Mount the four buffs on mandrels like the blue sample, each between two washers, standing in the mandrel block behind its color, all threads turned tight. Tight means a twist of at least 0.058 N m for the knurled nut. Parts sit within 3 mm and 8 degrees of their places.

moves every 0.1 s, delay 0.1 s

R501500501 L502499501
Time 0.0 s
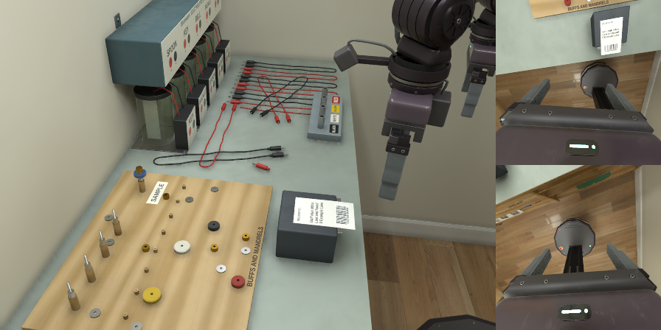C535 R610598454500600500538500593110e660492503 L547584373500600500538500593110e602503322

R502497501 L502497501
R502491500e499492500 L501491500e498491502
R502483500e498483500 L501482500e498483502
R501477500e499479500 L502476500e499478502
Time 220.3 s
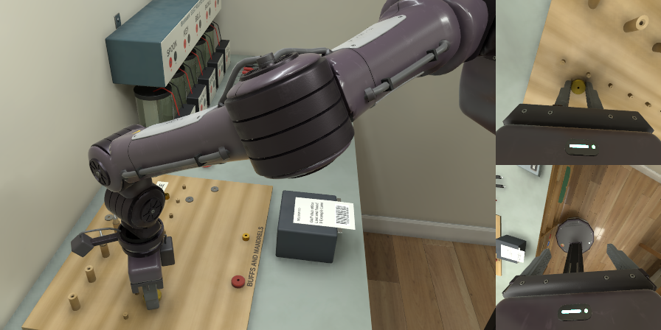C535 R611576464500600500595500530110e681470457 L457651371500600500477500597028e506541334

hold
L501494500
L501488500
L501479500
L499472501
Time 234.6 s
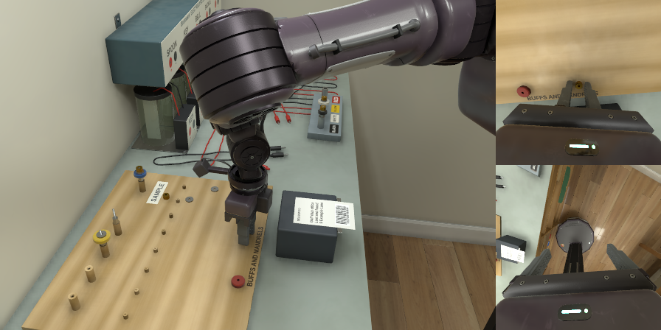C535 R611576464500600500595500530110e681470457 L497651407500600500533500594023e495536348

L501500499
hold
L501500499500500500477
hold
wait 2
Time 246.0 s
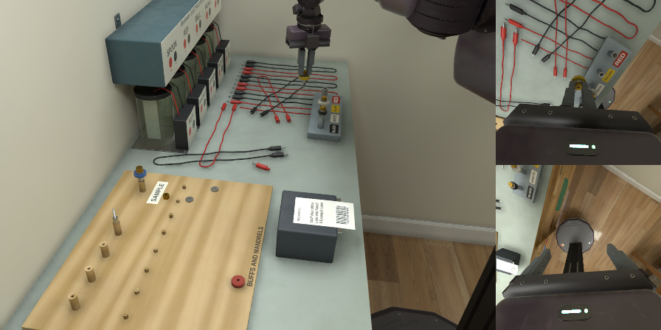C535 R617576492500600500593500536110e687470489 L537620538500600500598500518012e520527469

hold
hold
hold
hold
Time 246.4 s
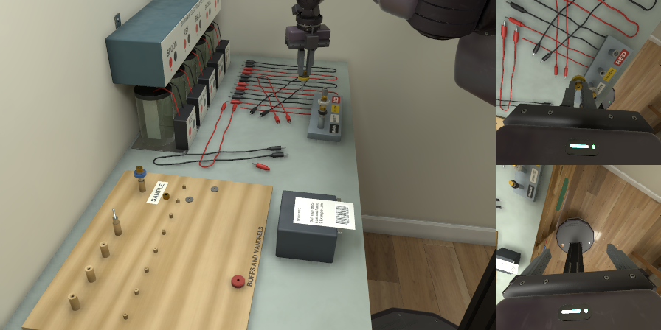C535 R617576493500600500593500536110e687470489 L537620539500600500598500518012e520527470

hold
hold
hold
hold
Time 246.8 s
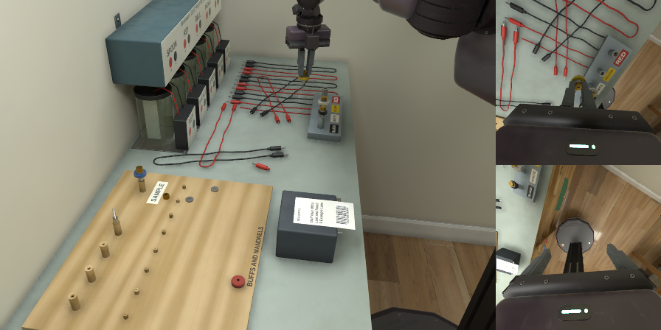C535 R617576493500600500593500536110e687470489 L537620539500600500598500518012e520527470

hold
L502496499
L505493499
L513495501
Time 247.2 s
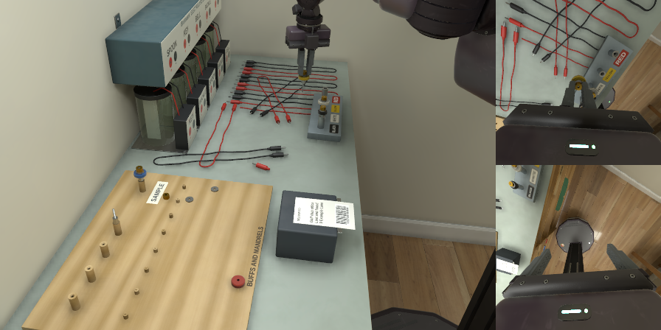C535 R617576493500600500593500536110e687470489 L537620539500600500598500518012e520527470

L522500503
L527505504
L528508504
L524508503
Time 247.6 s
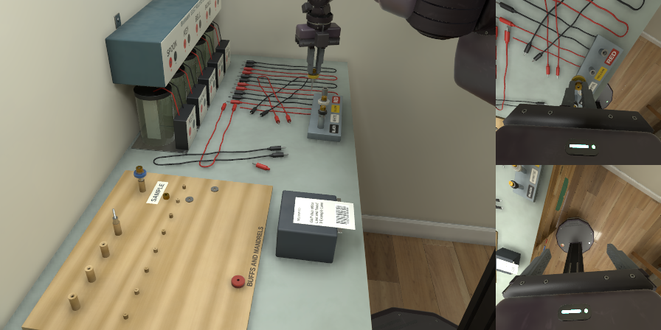C535 R617576493500600500593500536110e687470489 L545620540500600500598500518012e524528473

L518507502
L511506500
L506504499
L502501499
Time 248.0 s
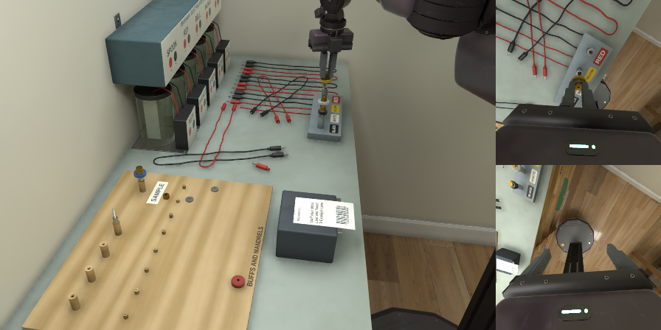C535 R617576493500600500593500536110e687470489 L553624542500600500598500518012e528531476

hold
hold
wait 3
L499500498
hold
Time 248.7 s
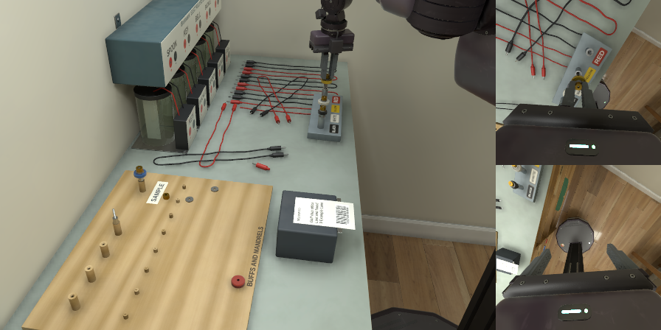C535 R617576493500600500593500536110e687470489 L554624542500600500598500518012e528531476

hold
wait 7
L501501499
L501502499
L501503498
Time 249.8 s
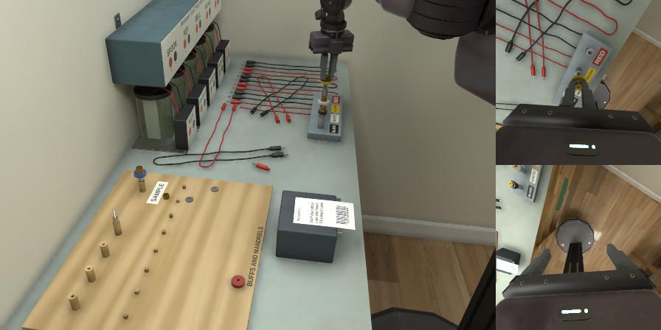C535 R617576493500600500593500536110e687470489 L554625542500600500598500518012e528531476

L500504498
L500503499
L500502499
L501502499
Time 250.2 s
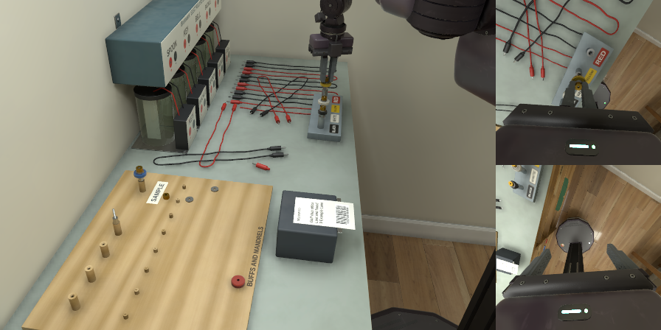C535 R617576493500600500593500536110e687470489 L553627542500600500598500518012e528532476

L501502499
L500503498
L500505498
L500505498
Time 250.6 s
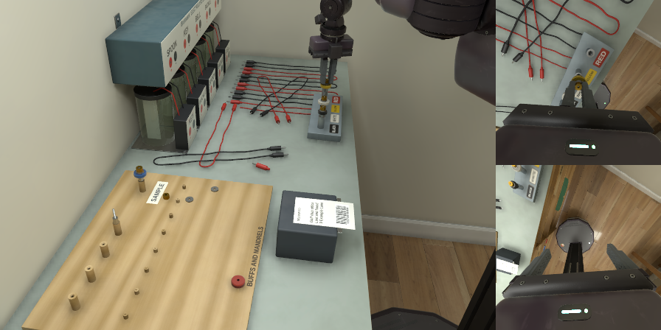C535 R617576493500600500593500536110e687470489 L554628542500600501598500518012e529533476

L500505498
L500505498
L500505498
L500504498
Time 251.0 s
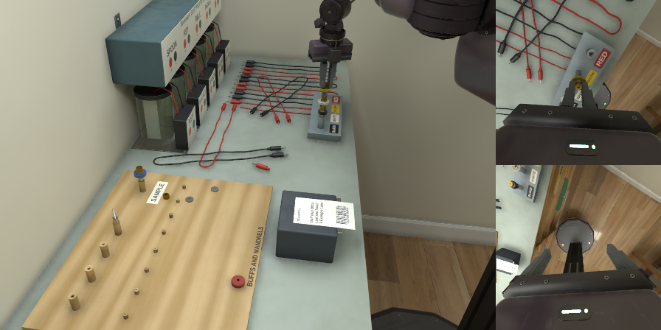C535 R617576493500600500593500536110e687470489 L554631542500600501598500518012e529535477

L500503498
L500503498
L500503498
L500502498
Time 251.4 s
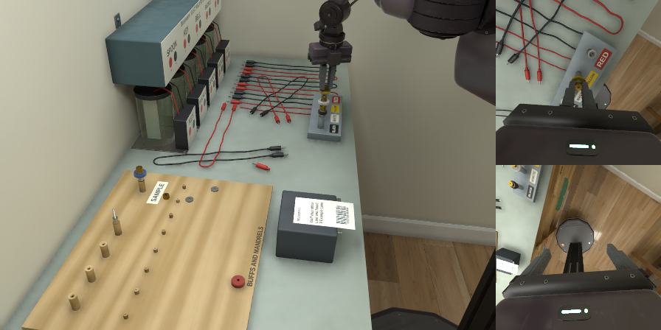C535 R617576493500600500593500536110e687470489 L554633542500600501598500518012e529536477

L500501498e504499504
L500501498
hold
hold
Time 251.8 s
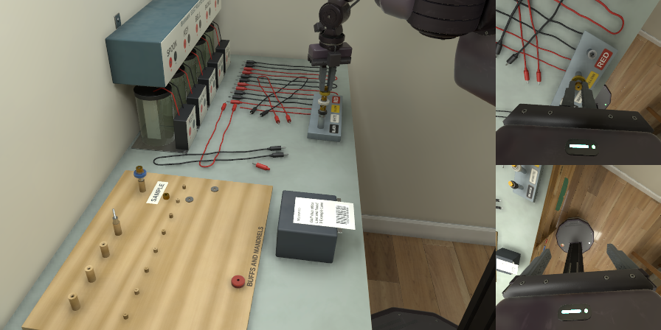C535 R617576493500600500593500536110e687470489 L554633542500600500598500518012e530535477

L500500498
L500500498499504500500
L500500498499523500500
L500500498500543500500
L500500498500552500500e507489504
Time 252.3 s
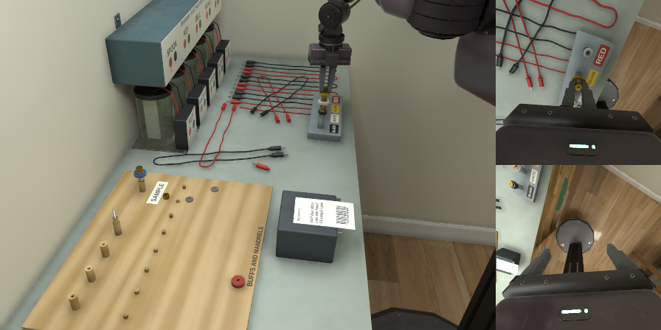C535 R617576493500600500593500536110e687470489 L554634542500600500600500494012e530535478

L500500498500553500500
L500500498500553500500
L500500498500554500500
L500500498500554501500e506496503
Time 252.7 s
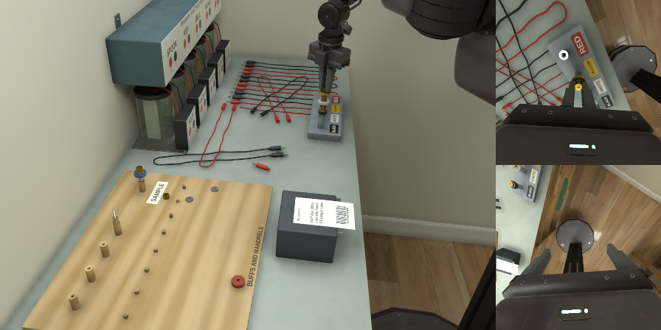C535 R617576493500600500593500536110e687470489 L553634542500600500555500417012e533528479

L500500498500553501500e506500503
L500500498500553500500e503501502
L500500498500554500500e503504502
L500500498499553500500e505504503
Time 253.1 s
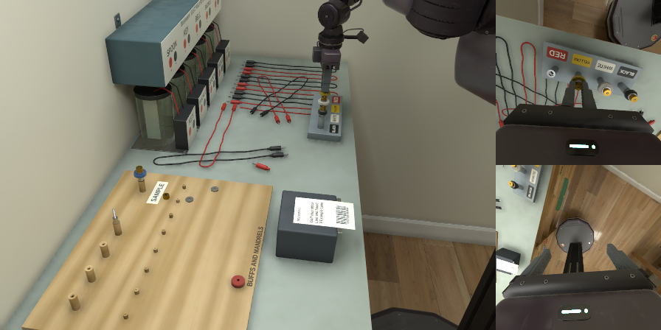C535 R617576493500600500593500536110e687470489 L553634542500600501487501401012e533527479

L500499498499553500500e506502503
L501499498500553500500e504503502
L501499498500553500500e501503501
L500499498500553500500e501503501
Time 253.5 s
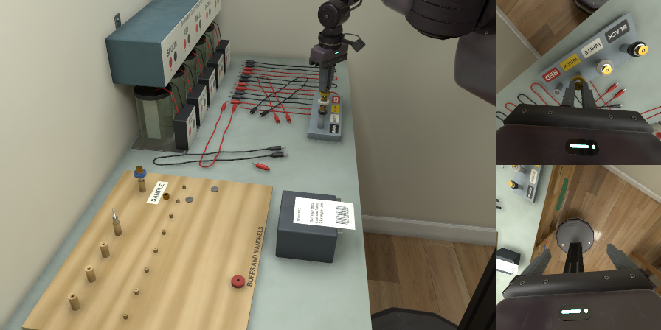C535 R617576493500600500593500536110e687470489 L553634543500600500419500442012e533528479

L500499497500554500500e501503501
L501499497500554500500e504501502
L501500498500553500500e506500503
L501500498500553500500e503502502
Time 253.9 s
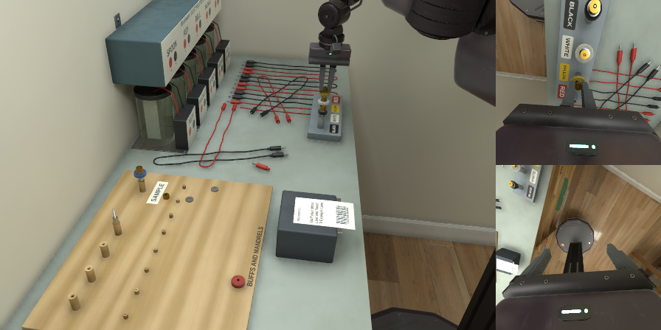C535 R617576493500600500593500536110e688471489 L554634543500600500405500530012e534527479

L501499498500554500500e503504502
L500499497500553500500e504502502
L500499497500553500500e502501501
L500499497500553500500e501503501
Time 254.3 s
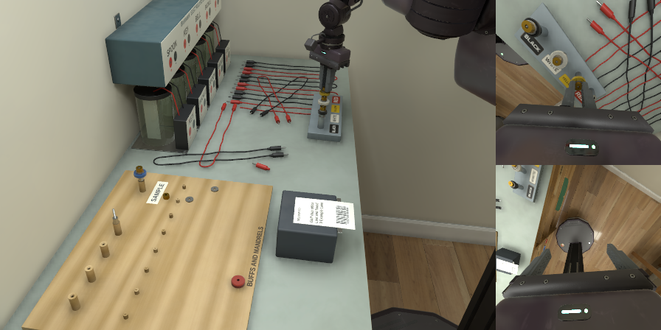C535 R617576493500600500593500536110e687470489 L554634543500600501448500585012e533527479

L500499497499550500510
L500499497499531500500
hold
L500499498500501500500
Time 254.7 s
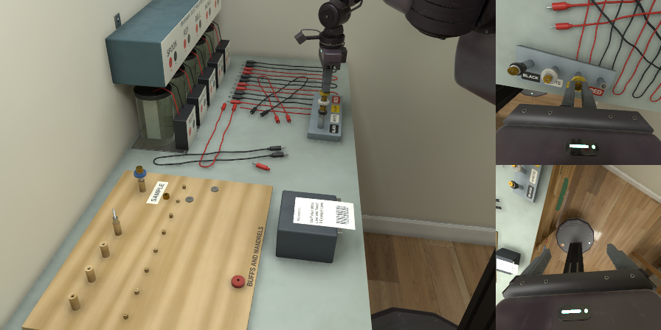C535 R617576493500600500593500536110e687470489 L554634542500600500504500600014e534526479

hold
L500499499
L500499499500496500500
L500498499500476500500
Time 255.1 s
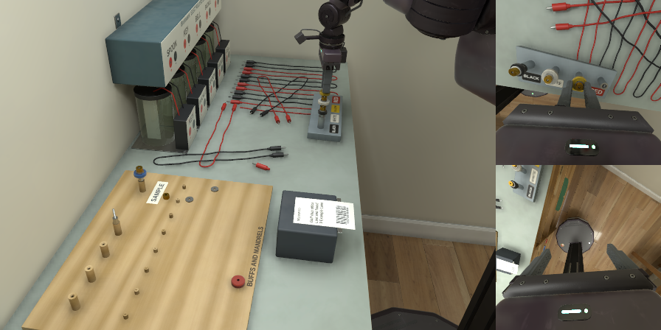C535 R617576493500600500593500536110e687470489 L554634542500600500503500600022e534526479

L500497499500454500500
L499498499500445500500
L499499498500444500500
L500499498500443500500
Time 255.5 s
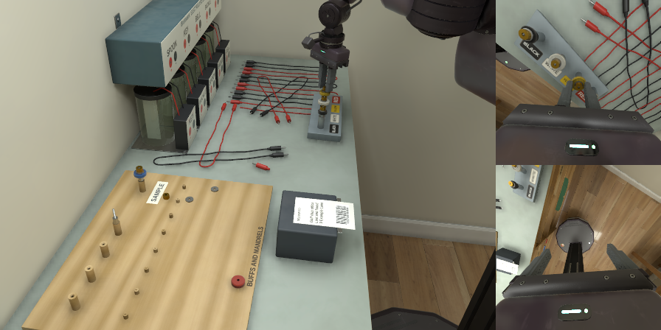C535 R617576493500600500593500536110e687470489 L553633542500600500439500580022e532530478

L501499499500443500500
L501499499500443500500
L500499499500443500500e501509501
L500500499500444500500
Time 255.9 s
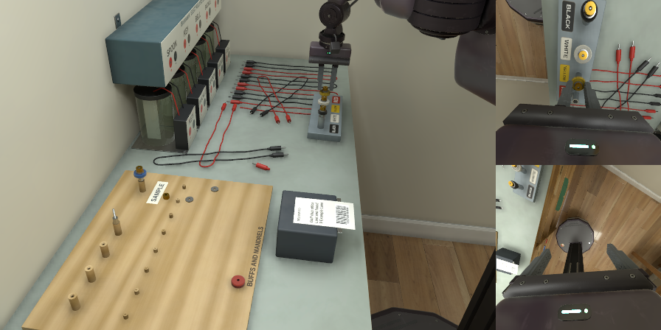C535 R617576493500600500593500536110e687470489 L554633542500600500400500504022e530536477

L501499499500444500500e503503502
L501499498500443500500e503499501
L501499499500443500500e504500503
L500499499500443500500e504499503
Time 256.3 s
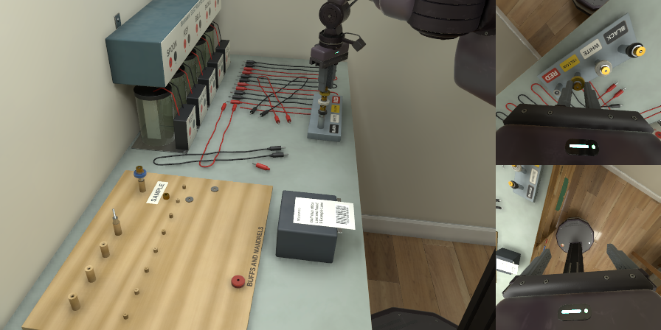C535 R617576493500600500593500536110e687470489 L553633542500600500432500426022e529538477

L500499499500444500500e503501501
L500499499500443500500e502504500
L500500498500443500500e502503502
L501499498500443500500e503500502
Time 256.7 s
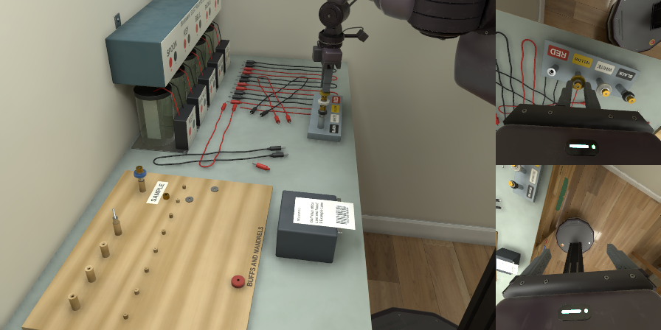C535 R617576493500600500593500536110e687470489 L553633542500600500513500401022e529538477

L501499498500443500500e503500502
L501499499500443500500e504500502
L501499499500444500500e504500503
L500499499500443500500e503502502
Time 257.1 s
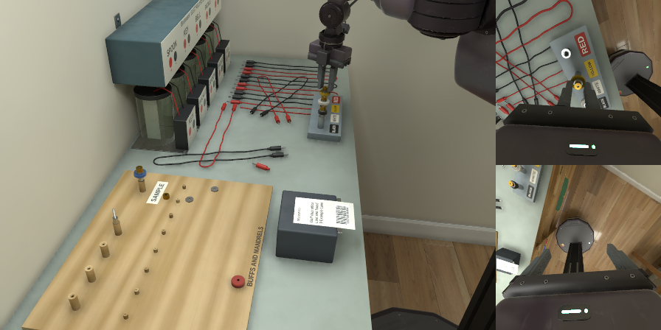C535 R617576493500600500593500536110e687470489 L554633542500600500584500446022e530538477

L500500499500443500500e503502501
L500499499500443500500
L500499498500448500478e501508500
L500499498500467500500
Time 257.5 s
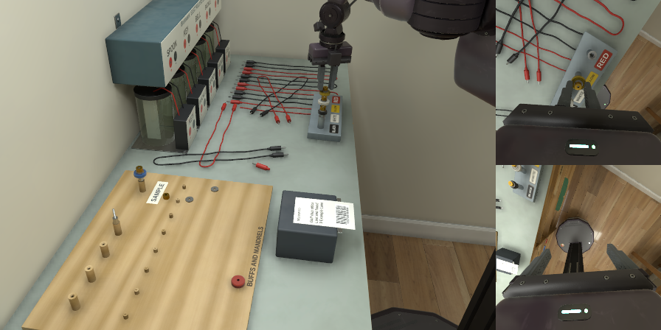C535 R617576493500600500593500536110e687470489 L554633542500600500593500538022e529539477

L500499499
hold
hold
hold
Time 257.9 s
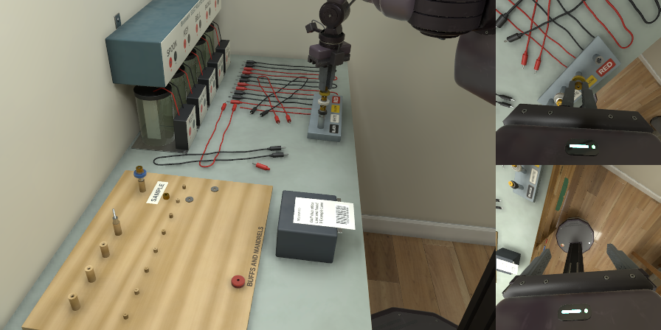C535 R617576493500600500593500536110e687470489 L553633542500600500588500547013e529540477

L500499498500504500500
L500499498500523500500
L500499498500545500500
L501499498500554500500
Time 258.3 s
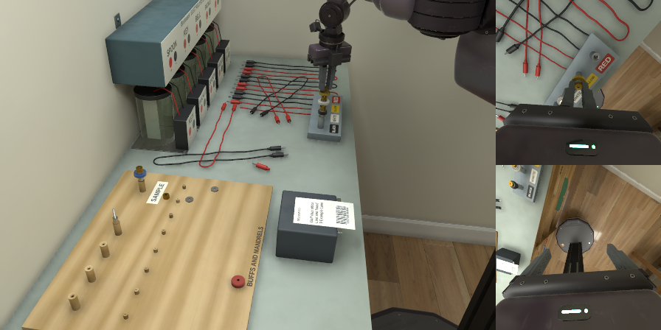C535 R617576493500600500593500536110e687470489 L553633542500600500597500523013e529539477

L501499498500556500500e506487505
L501499498500556500500
L501499498500556500500
L501499498500556500500e508486504
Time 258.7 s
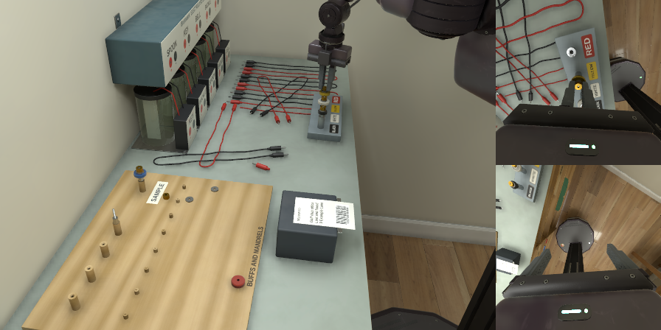C535 R617576493500600500593500536110e687470489 L553633542500600500574500433013e531532478

L501499498500556500500
L501499498499556500500e508493504
L501499498499556500500
L501499497500556500500e504500502
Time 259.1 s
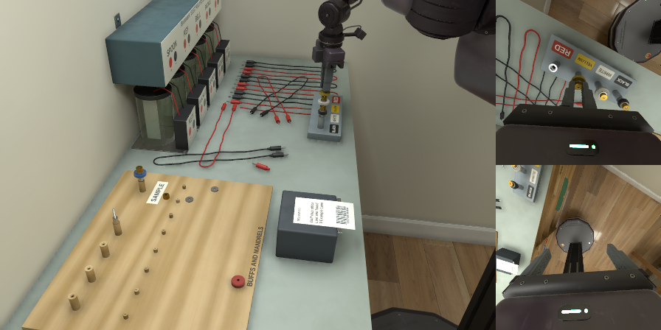C535 R617576493500600500593500536110e687470489 L553633543500600500498500400013e534527479

L501499497500556500500e501504501
L500499497500556500500e501505501
L500499498500556500500e501503501
L500499498500555500500e504501502
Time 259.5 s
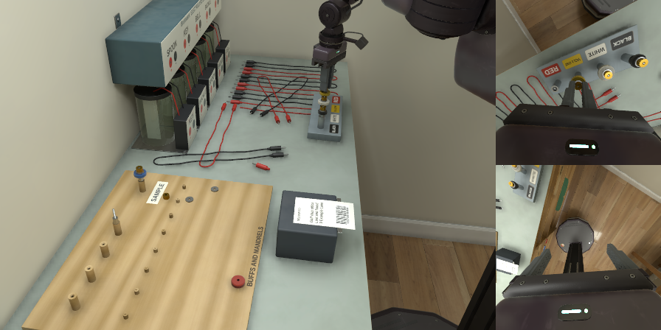C535 R617576493500600500593500536110e687470489 L554633542500600500430500429013e533527479

L500499498500555500500e504500502
L500499497500556500500e504501502
L500499497500556500500e501503501
L500499498500556500500e503504502
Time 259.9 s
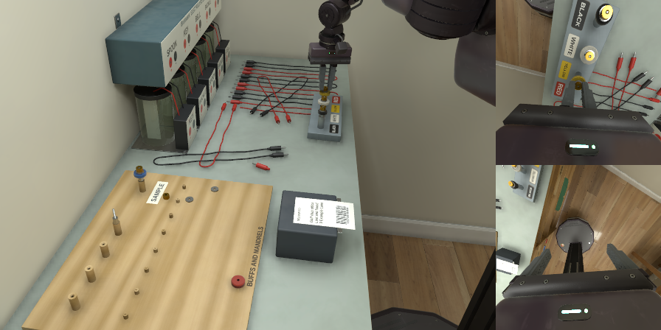C535 R617576493500600500593500536110e687470489 L553633542500600500400500506013e533527479

L500499498499556500500e503501502
L500499497500556500500e504501502
L500499497500556500500e501503501
L500499497500556500500e501505501
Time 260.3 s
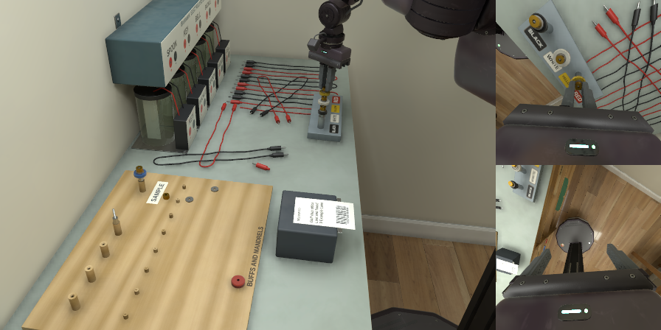C535 R617576493500600500593500536110e687470489 L553633542500600501440499580013e533527479

L500499498499552500510
L500499498499532500509
hold
L500499497500501500500
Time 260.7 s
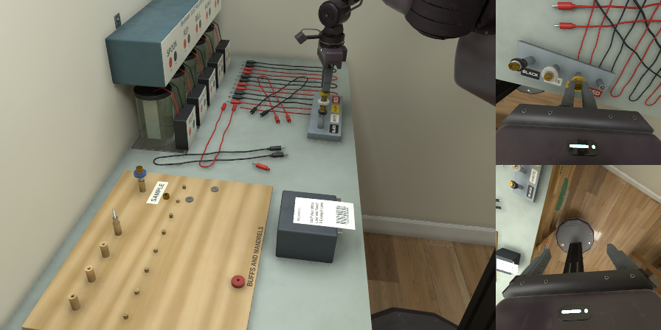C535 R617576493500600500593500536110e687470489 L554633542500600500496500600021e534526479

hold
hold
hold
hold
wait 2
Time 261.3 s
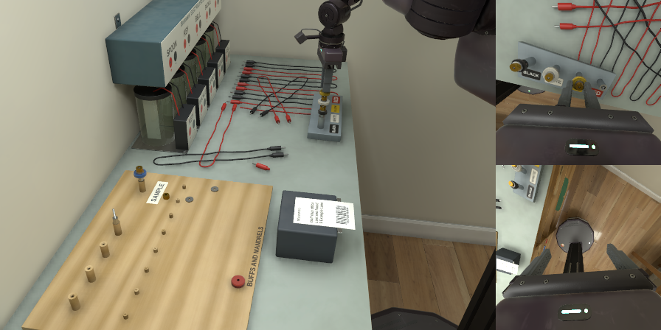C535 R617576493500600500593500536110e687470489 L553633542500600500496500600022e534526479

L500499499500476500500
L500499499500452500500
L500500499500445500500
L500500499500445500500
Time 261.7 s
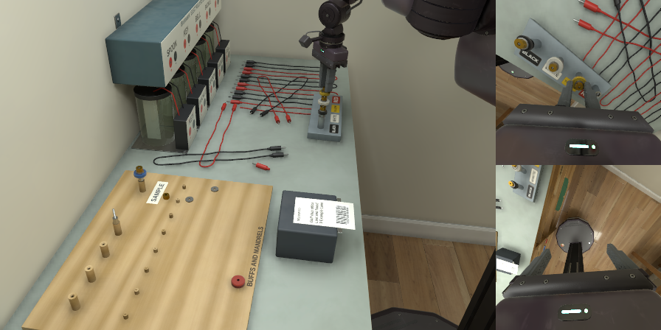C535 R617576493500600500593500536110e687470489 L554633542500600500452500588022e532528478

L500499499500444500500
L500499499500444500500
L501499499500444500500
L500499499500444500500
